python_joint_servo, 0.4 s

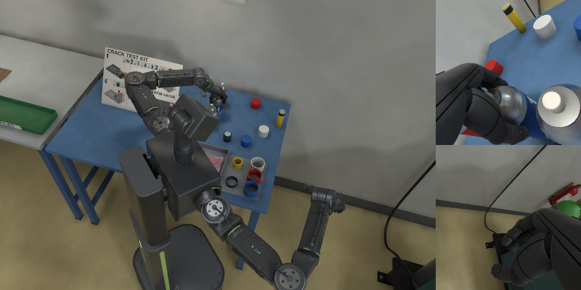R joints 107 83 -94 120 75 -71 40, 480 -347 213, 1 0 -100, 100 0 1, 27, tips 13 20 104, 17 59 105, 3 59 105, -10 59 102, -23 61 92. L joints 107 95 -110 113 86 -51 3, 449 417 118, 0 0 -100, -96 28 0, 46, tips 13 -11 105, 18 -69 105, 3 -70 105, -11 -65 102, -23 -66 92. Torso joints 697. Base. Camera -258 -655 1356, 36 52 -78, 86 -50 6
right.servo_j([1.860, 1.443, -1.634, 2.086, 1.309, -1.231, 0.694])
right.gripper.move(0.027)
right.move_thumb(0.013, 0.020, 0.104)
right.move_index(0.017, 0.059, 0.105)
right.move_middle(0.003, 0.059, 0.105)
right.move_ring(-0.010, 0.059, 0.102)
right.move_little(-0.023, 0.061, 0.092)
left.servo_j([1.870, 1.664, -1.920, 1.973, 1.500, -0.884, 0.044])
left.gripper.move(0.046)
left.move_thumb(0.013, -0.011, 0.105)
left.move_index(0.018, -0.069, 0.105)
left.move_middle(0.003, -0.070, 0.105)
left.move_ring(-0.011, -0.065, 0.102)
left.move_little(-0.023, -0.066, 0.092)
torso.move(0.697)
base.move(0.000, 0.000, 0.000)

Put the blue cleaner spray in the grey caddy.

right.servo_j([1.861, 1.445, -1.634, 2.088, 1.309, -1.231, 0.694])
left.servo_j([1.924, 1.662, -1.819, 1.976, 1.557, -1.028, 0.045])
left.gripper.move(0.030)
left.move_thumb(0.015, -0.041, 0.097)
left.move_index(0.017, -0.051, 0.102)
left.move_middle(0.003, -0.058, 0.103)
left.move_ring(-0.011, -0.062, 0.102)
left.move_little(-0.023, -0.064, 0.092)
